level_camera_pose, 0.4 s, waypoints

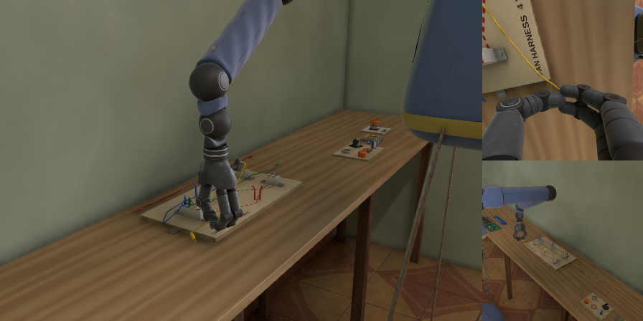R -61 539 1144, 0 100 0, 65 0 -76, 0, tips 0 -8 158, 15 4 160, -15 4 160. Base. Camera 604, 0 31 95, 100 0 0
R485635536500600500565500424000t500500500i500500500m500500500 B500500500

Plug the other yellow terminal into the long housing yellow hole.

R487643533500600500597500474000t500507496i500493496m500494497
